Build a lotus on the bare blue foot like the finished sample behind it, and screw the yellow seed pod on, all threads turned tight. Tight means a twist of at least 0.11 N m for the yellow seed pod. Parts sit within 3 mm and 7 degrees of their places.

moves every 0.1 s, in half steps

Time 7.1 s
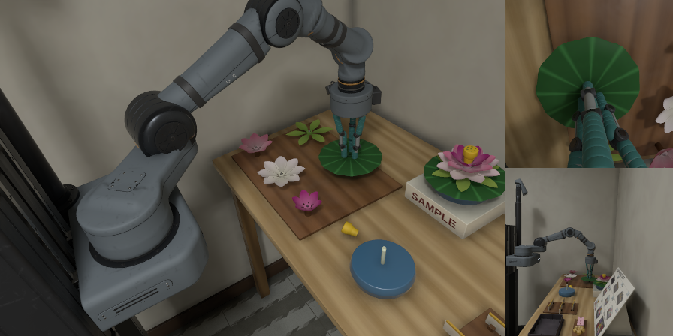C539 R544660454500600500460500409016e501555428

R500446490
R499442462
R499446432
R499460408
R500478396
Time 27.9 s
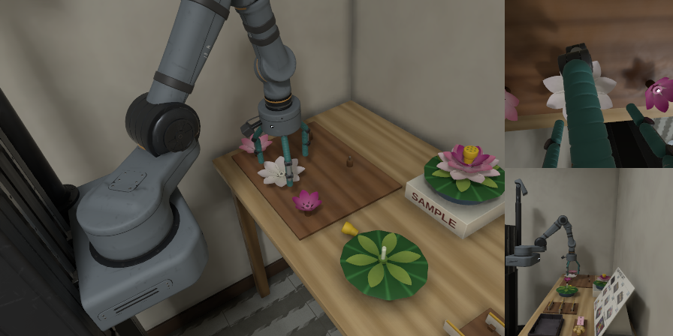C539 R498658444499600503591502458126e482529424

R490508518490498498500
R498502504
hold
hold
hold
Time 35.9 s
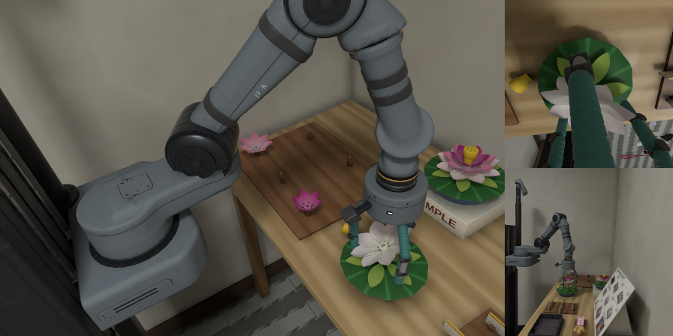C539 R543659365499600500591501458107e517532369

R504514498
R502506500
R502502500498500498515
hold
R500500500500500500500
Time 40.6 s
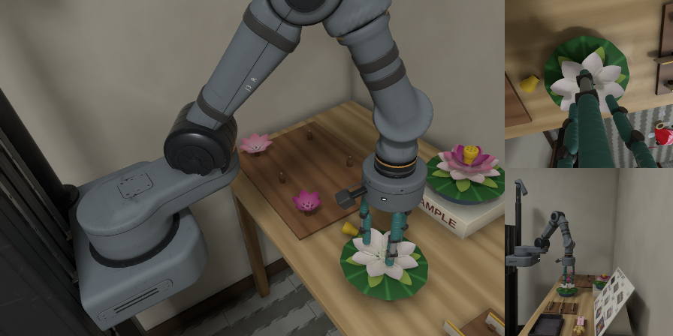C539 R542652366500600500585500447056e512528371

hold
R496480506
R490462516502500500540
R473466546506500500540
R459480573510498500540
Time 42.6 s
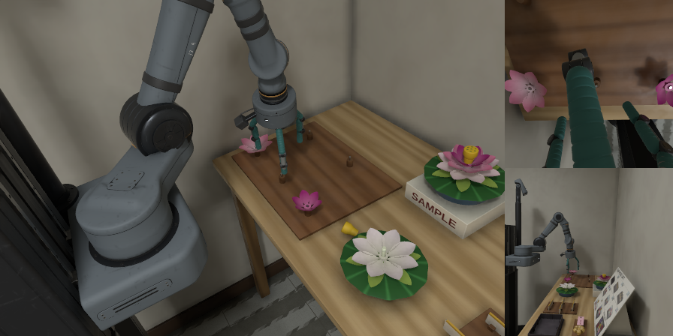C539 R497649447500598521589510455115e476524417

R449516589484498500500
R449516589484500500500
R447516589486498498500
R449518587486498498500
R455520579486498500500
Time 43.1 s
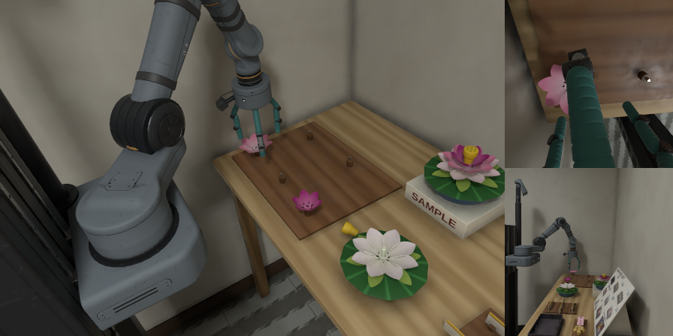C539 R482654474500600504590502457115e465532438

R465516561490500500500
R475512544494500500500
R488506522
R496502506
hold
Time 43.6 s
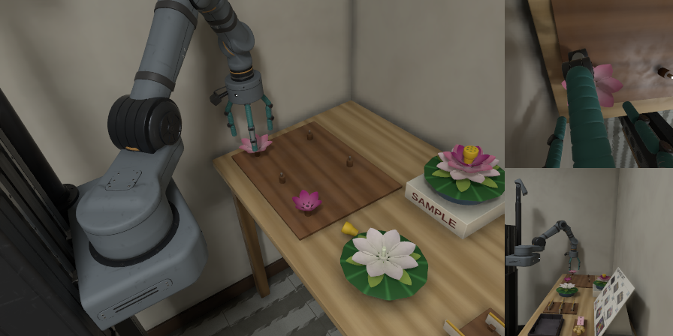C539 R477657482499600499590500457115e461539446

hold
hold
hold
R504516504
R506530506
R504530504
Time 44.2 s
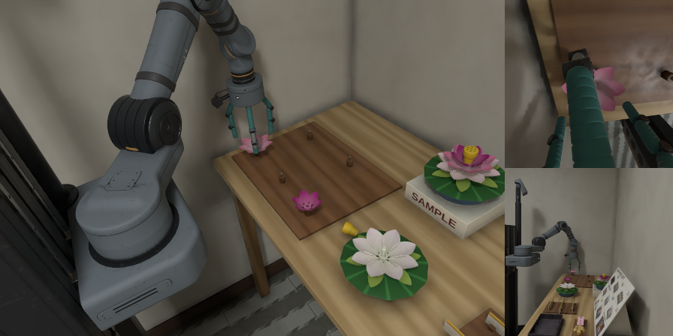C539 R478660482499600500590500457115e462541447

R502520502
R500510500
hold
hold
R500500500500500498479
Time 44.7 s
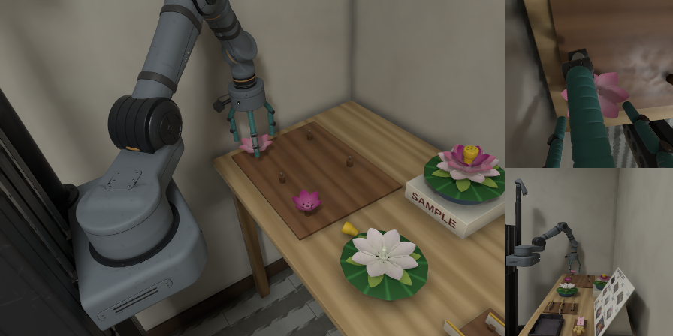C539 R478663482499600500590501457115e462543449

hold
hold
hold
hold
R500500500500500500496
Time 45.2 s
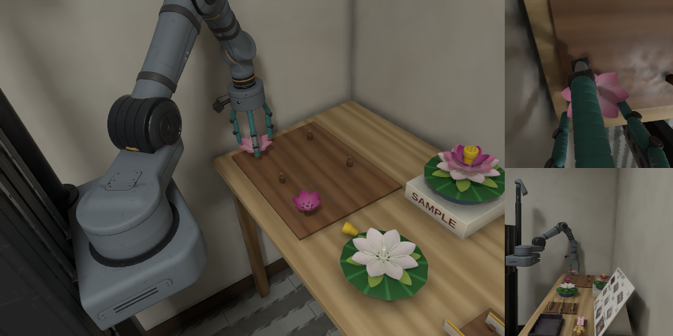C539 R478663482500600500590500457095e462543449

hold
hold
R500500500500500500496
hold
R500498500
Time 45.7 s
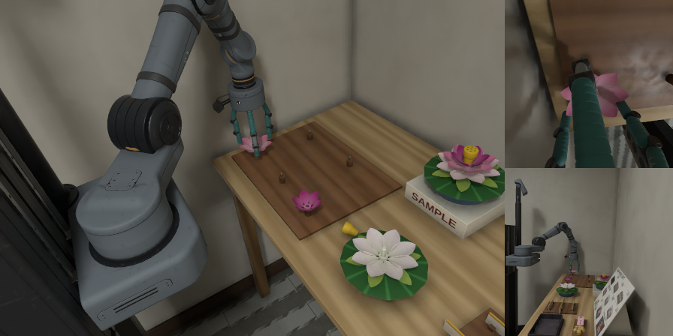C539 R478663482500600500590500457092e462543449

hold
hold
hold
R500500500
R500500500500500500503
hold
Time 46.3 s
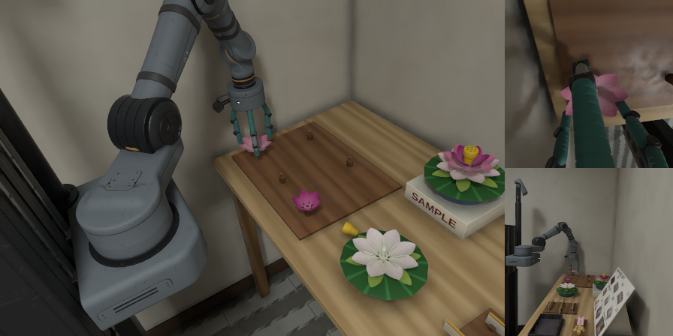C539 R478662482500600500590500457091e462543448

R500498500
hold
hold
R500500500500500500497
R500500500500500500508
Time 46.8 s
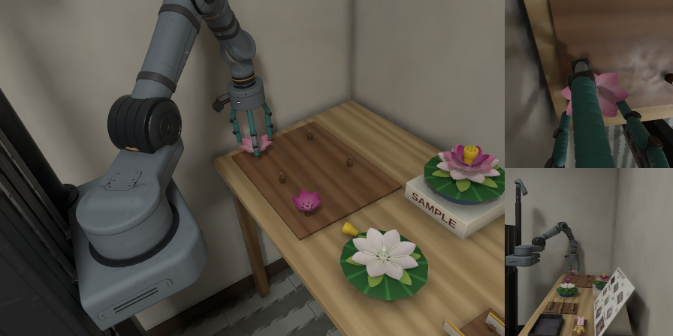C539 R478662482500600500590500457094e462542448

hold
hold
hold
hold
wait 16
R500494500
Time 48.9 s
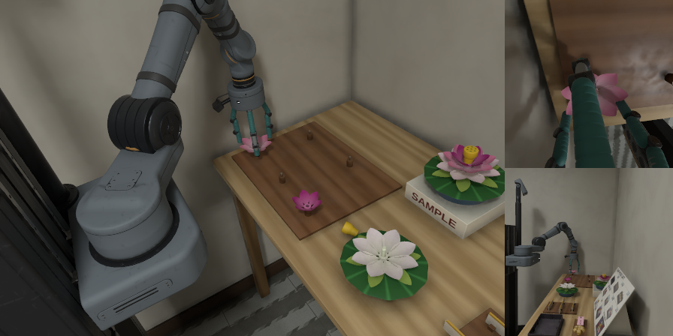C539 R478662482500600500590500457093e462542448

R500484500
R500472500
R502464498
R506450488
R514438474
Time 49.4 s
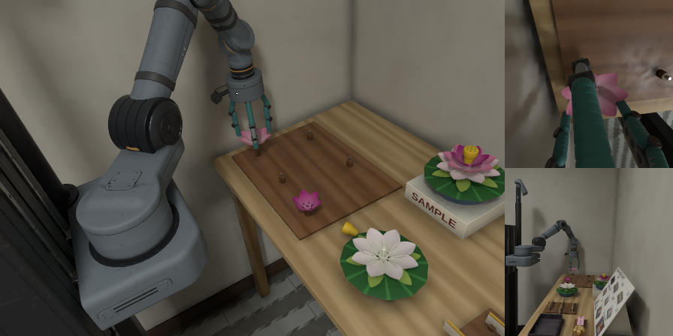C539 R479654481500600500590500457092e461537444

R529442448
R543458423
R551478409
R558490403
R558498401
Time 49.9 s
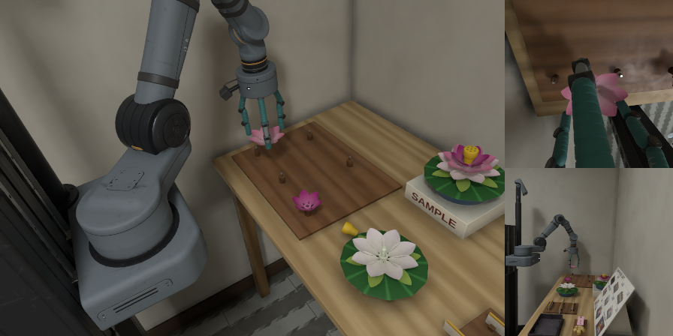C539 R490644461500600501590500457092e467526429

R558498399
R558498399
R556498401
R556498401
R556498401
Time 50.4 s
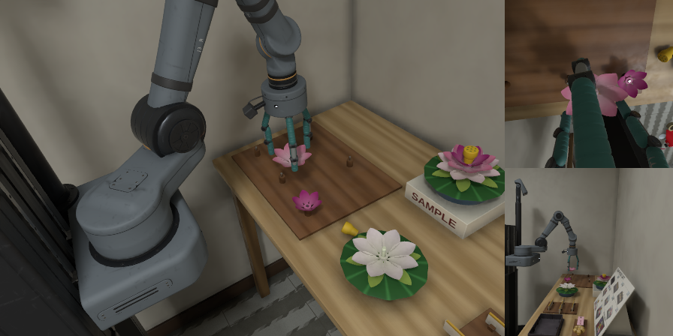C539 R505643434500600501590500457092e478521413

R556498401
R556498401
R558498401
R558498403
R556498401
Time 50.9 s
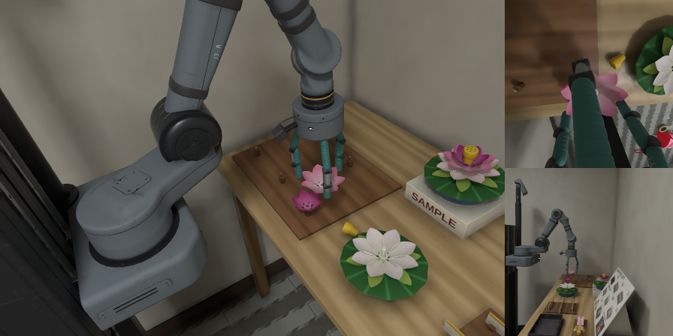C539 R520643408500600500590500457092e489519397

R556498399e537504443
R556498401
R556498403
R556498405
R555500407500500500500
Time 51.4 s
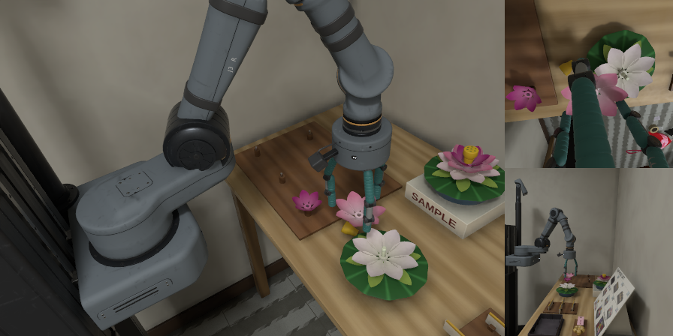C539 R535642381500600500590500457092e500520380

R543508425
R533516443
R519522468
R508522488
R502514498
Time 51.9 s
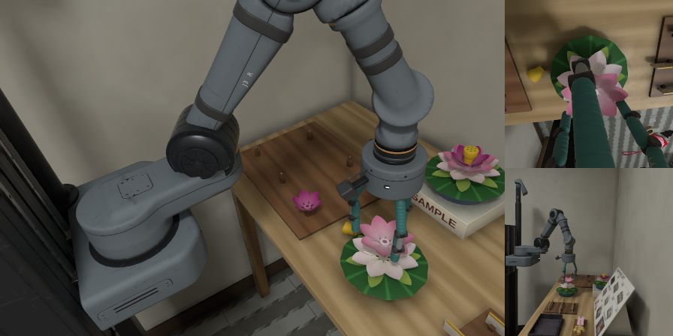C539 R542646368500600500590501457092e508524371

hold
hold
hold
hold
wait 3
R502504502
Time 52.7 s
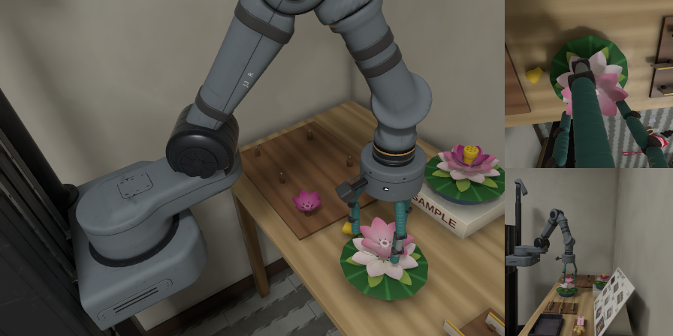C539 R542647368500600500590500457092e509524371

R502506502
R502508502
R502508500
R500510500
R500510500
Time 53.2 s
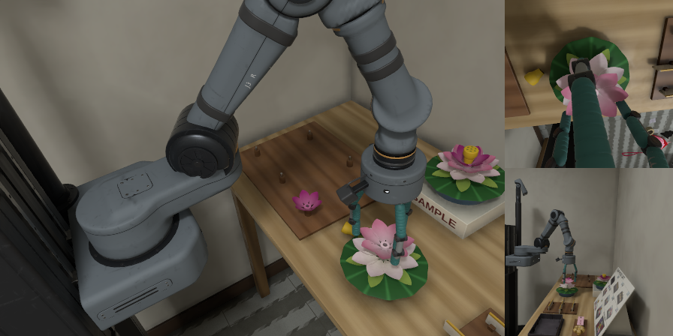C539 R542649368500600500590500457093e510525371

R500508500
hold
hold
hold
R500504500
R500510500
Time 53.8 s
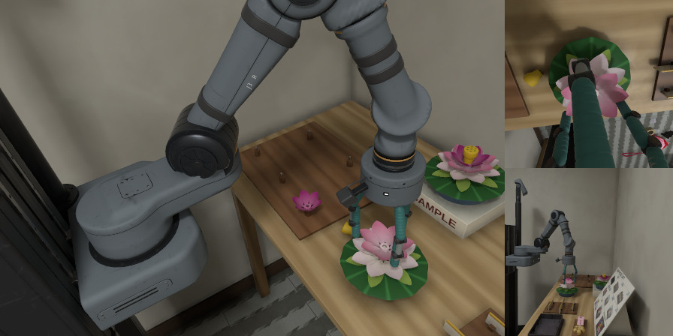C539 R542650368500600500590500457093e511526371

R500516500
R500518500
R500518500
R500516500
R500510500
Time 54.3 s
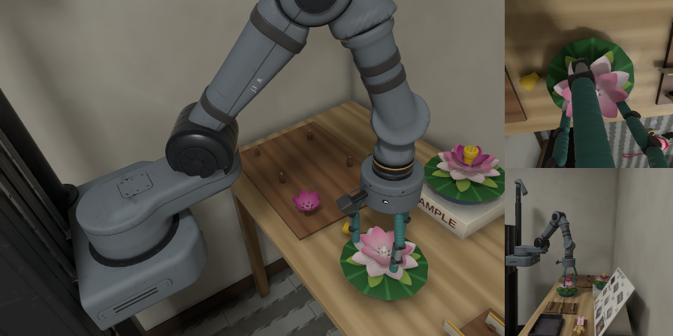C539 R542655368500600500590500457093e514529371

R500504500500500500515
hold
hold
hold
hold
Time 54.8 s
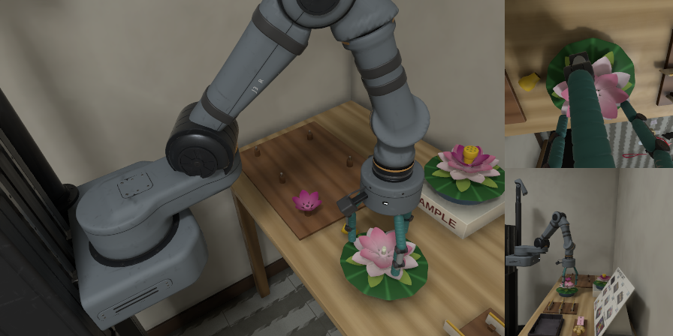C539 R542655368500600500590500457108e515529371

hold
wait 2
R496480504
R492460512502498500468
R475458536510492498500
R457472559520484498500
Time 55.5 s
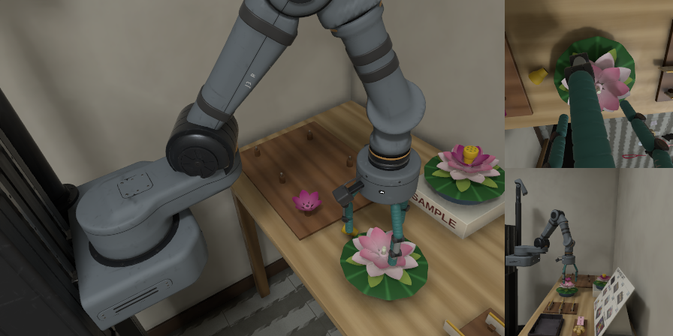C539 R540649371501600503591501459103e509524372

R447486577528476498500
R445494583530470496500
R443502585526468494500e476498524
R443508585518468492500e469506544
R439514583502468494500e459510569
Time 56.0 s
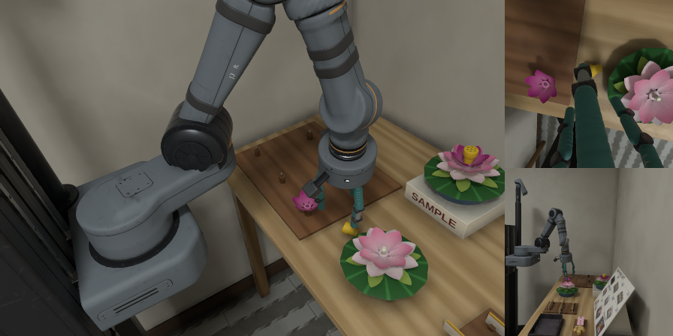C539 R525648393501597524599503485076e501522377

R439518577486466494500e455506589
R443522569474466496500e460506599
R449524559470470498500e468508598
R463520545474476500500e477514582
R476514532480484500500
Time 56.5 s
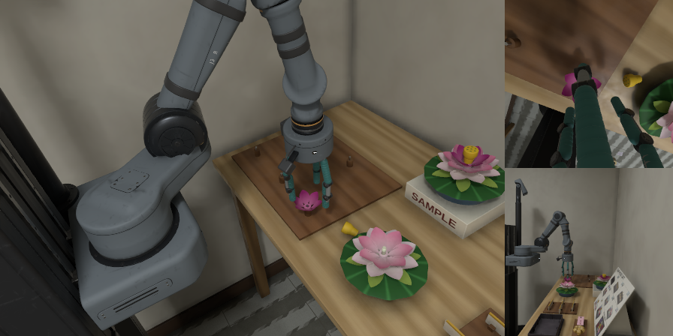C539 R512653410500600505599500513076e491524401

R488508516488492500500
hold
hold
hold
R498506498
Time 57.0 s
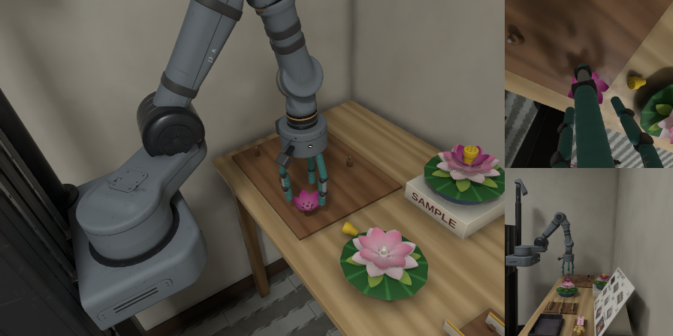C539 R510654413500600500599500517076e490525406

R496512496
R498522494
R500528496
R500526498
R500520500
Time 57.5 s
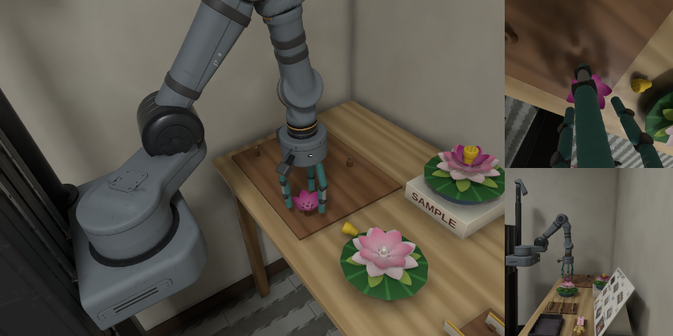C539 R510660412499600500599501517076e495529407

hold
hold
R500500500
R500500500500500498477
hold
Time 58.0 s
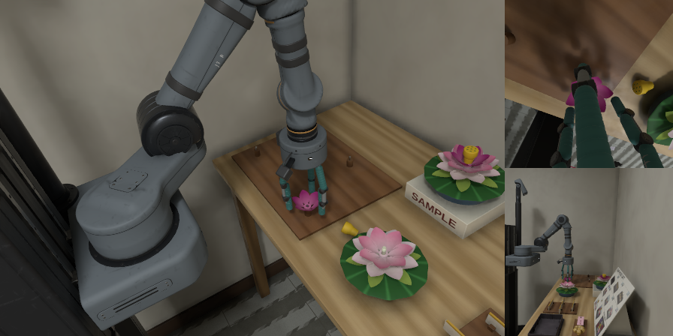C539 R510661412500600500599500516075e495530407

hold
hold
hold
hold
hold
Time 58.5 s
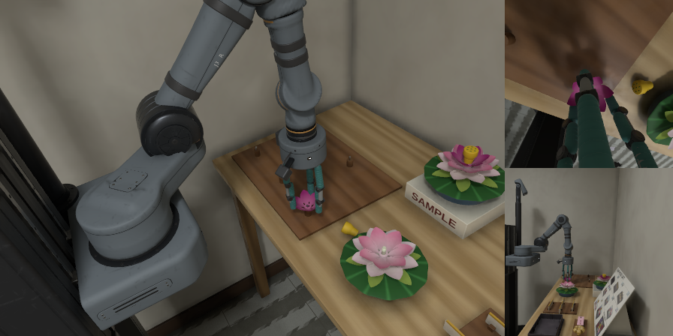C539 R510661412500600500599500516056e495530407

R500502500500500502495
R500500500
R500494500
R500486500
R500480500
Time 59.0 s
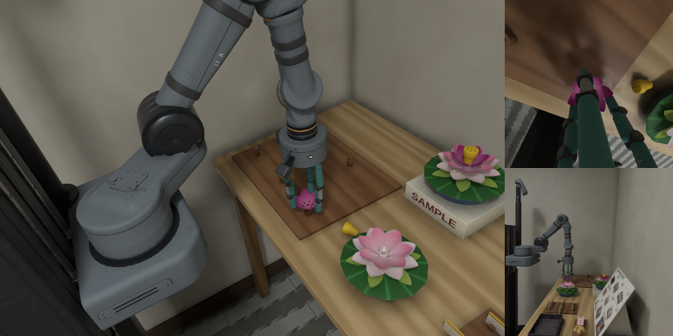C539 R510660412500600500599500516054e494529407

R500476498
R502464498
R504452494500500500507
R516444476
R531446454
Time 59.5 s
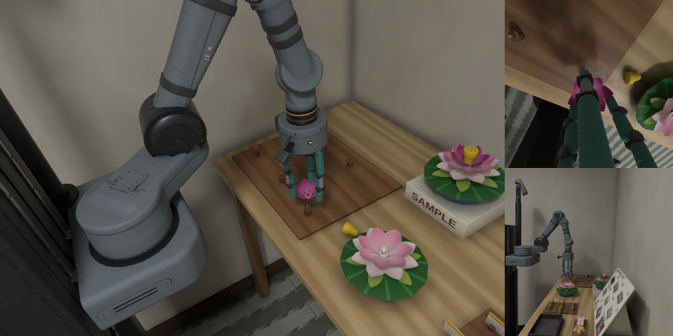C539 R511649410500600500599500517054e487521402

R547458435
R557474423
R561486417
R561492415
R561496415e535510453
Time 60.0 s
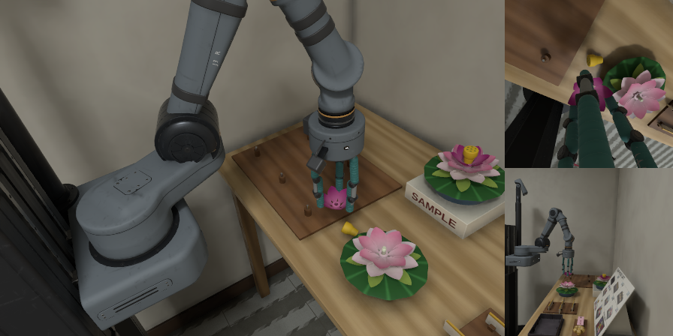C539 R525642389499600500599501517054e492519387

R561496417
R559496421
R555500427
R545508439
R533516455
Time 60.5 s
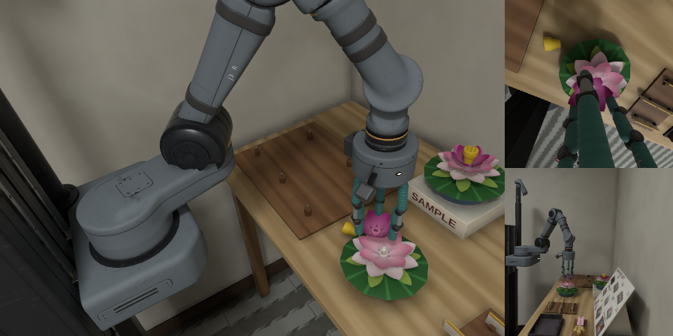C539 R540642369499600500599501517054e503522374

R518520476
R506520494
R500512500
hold
R500500500
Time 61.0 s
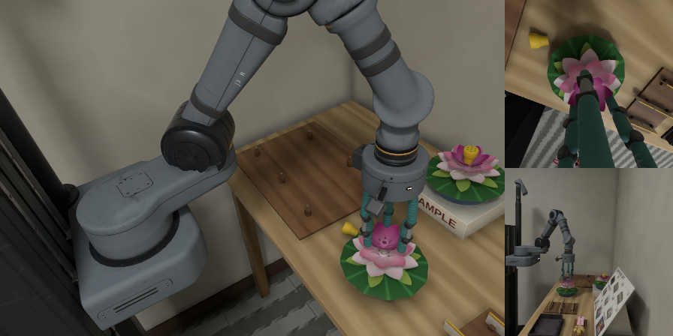C539 R542646366500600500599500517054e507525372

hold
hold
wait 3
R502504500
R502506500
R502508500
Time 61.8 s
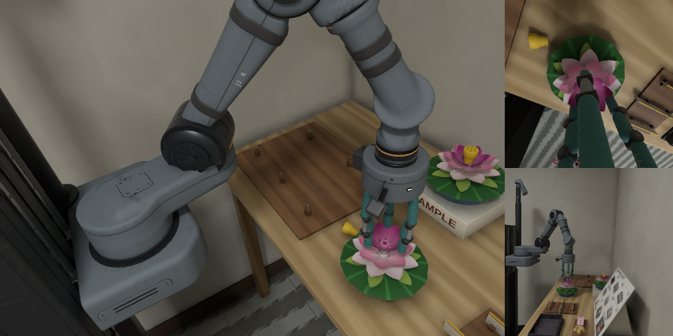C539 R542646366500600500599500517054e507525372

R500510500
R500510500
R500510500
hold
hold
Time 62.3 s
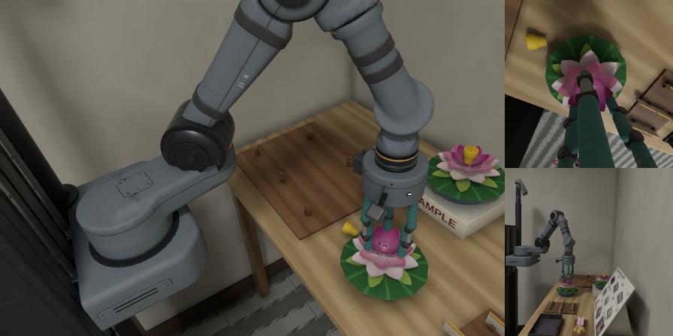C539 R542649366500600500599500517054e509526372

hold
R500506500
R500512500
R500514500
R500512500
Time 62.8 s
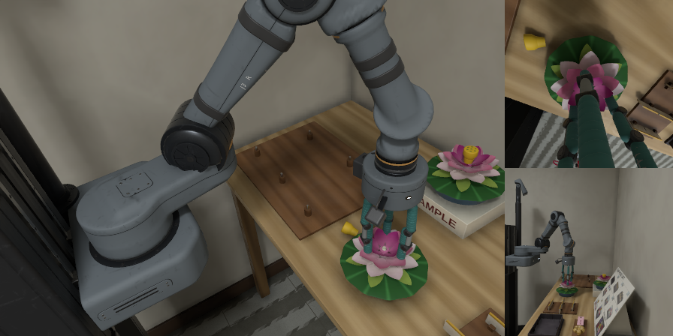C539 R542651366499600500599501516054e510527371

R500508500
R500502500500500498510
R500500500500500498509
hold
hold
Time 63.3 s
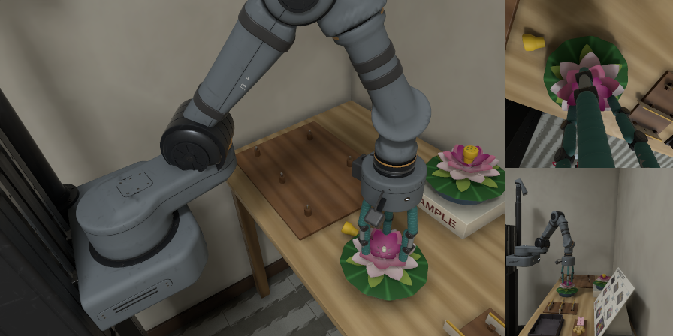C539 R542651366501600500599499517063e510528371

hold
hold
hold
hold
R500478502
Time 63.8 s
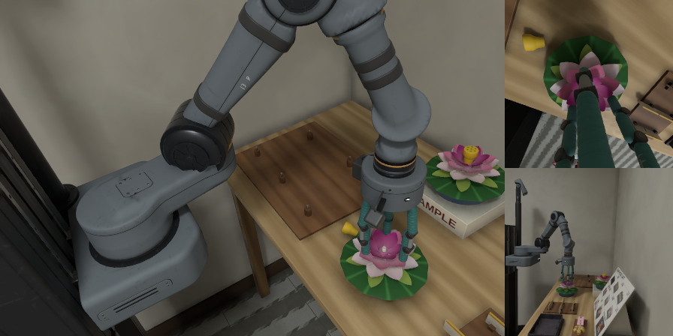C539 R542651366500600500599500516063e510528371

R498454506500500500490
R492434518500506500489
R483428534500514502500
R479424550502522504500
R475428560502530504500
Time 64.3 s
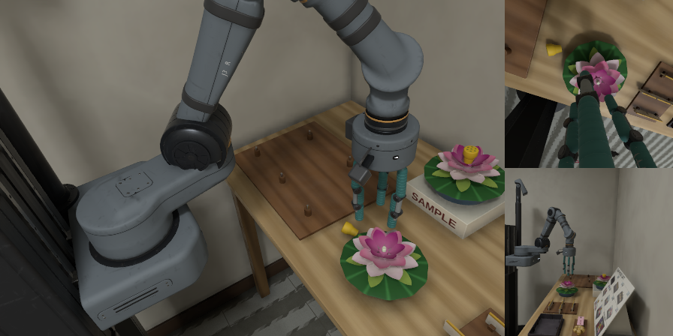C539 R539633374500600501600500504052e497519376

R471442568502534504500
R469470574500534504500
R473522564502536506500
R481570546502536506500
R487594532502534504500
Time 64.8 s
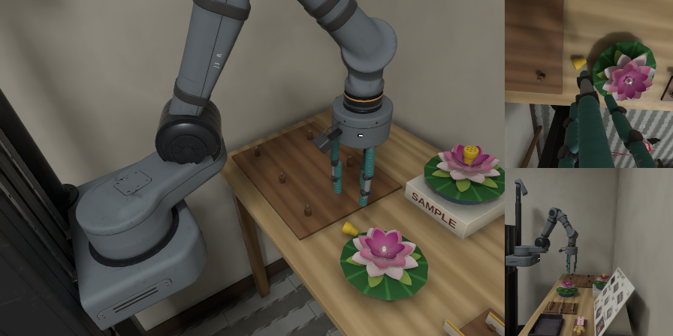C539 R532637390496600502596504472052e493519385

R490596528500534502500
R488592528500534502500
R490584526500532502500
R492566518502526502500
R494546512502516500500
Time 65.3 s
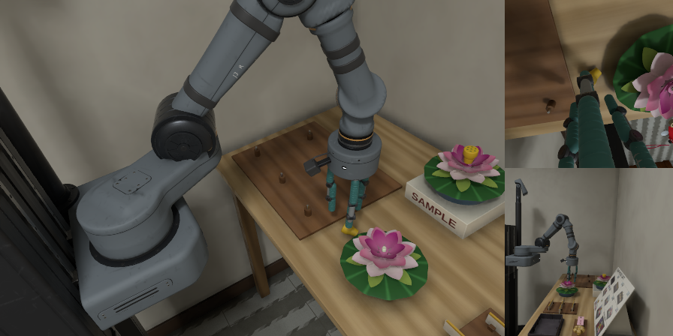C539 R530658396494600504584507447052e507531391

R498522506500508498500
hold
hold
hold
R496514502500498500494
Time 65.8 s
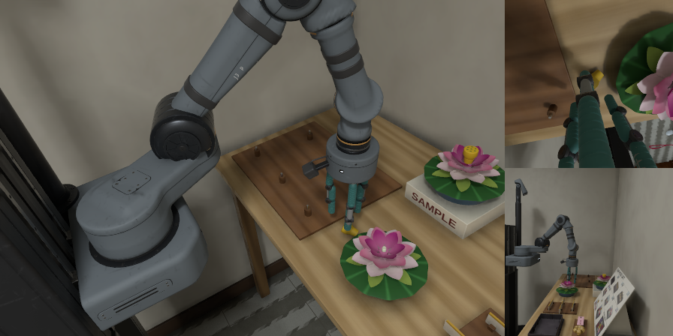C539 R530660397495600503583506445052e508533392

R490530504
R490538504
R492538504
R496532502502500500500
R498522502502500500460
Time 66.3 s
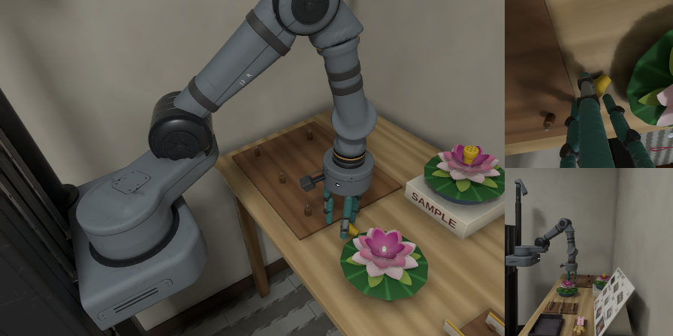C539 R527669397494600504584507446045e512539393

R500510500500500500460
R500502500500500500460
R500500500500500500465
hold
hold
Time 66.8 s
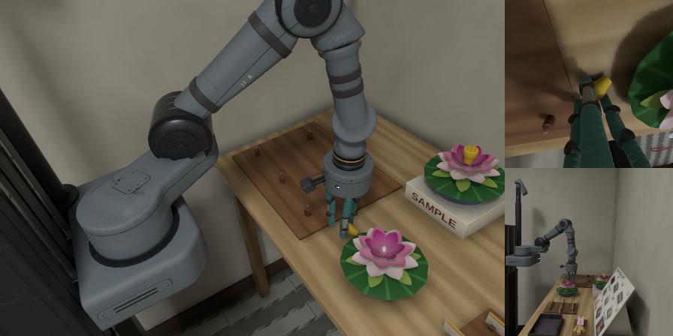C539 R527670397494600504584507446033e513540393

hold
hold
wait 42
R500498500
R500492500
R500486500500498500500
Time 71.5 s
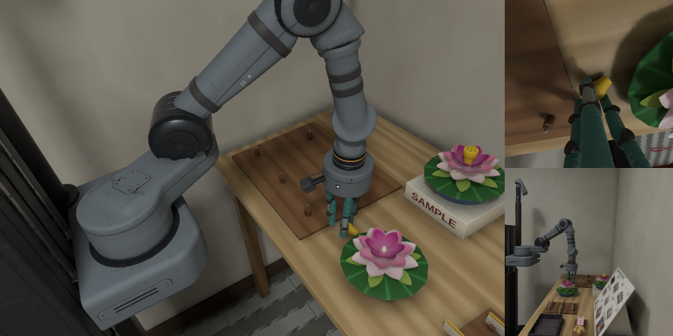C539 R527669397494600504584507446032e513539393

R500488500498494500500
R500494500494490498500
R498498498490482498500
R498498498486476498500e482502530
R498498498482470496500
